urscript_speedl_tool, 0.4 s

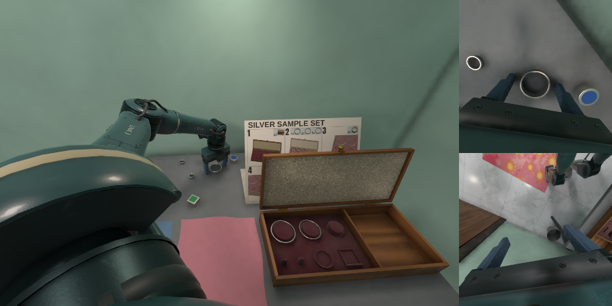R 437 224 -198, 0 100 0, -68 0 74, 110. L -61 556 624, -6 100 8, 83 0 56, 82. Base. Head 47 37. Camera 569, 0 61 80, 100 0 0

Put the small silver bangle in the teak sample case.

speedl(in_tool([0.000, 0.000, 0.000, 0.00, 0.00, 0.00]), a=5) # right
rq_move(0) # right
speedl(in_tool([0.000, 0.000, 0.000, 0.00, 0.00, 0.00]), a=5) # left
rq_move(147) # left
set_base([0.000, 0.000, 0.000])
set_head([0.00, 0.00])
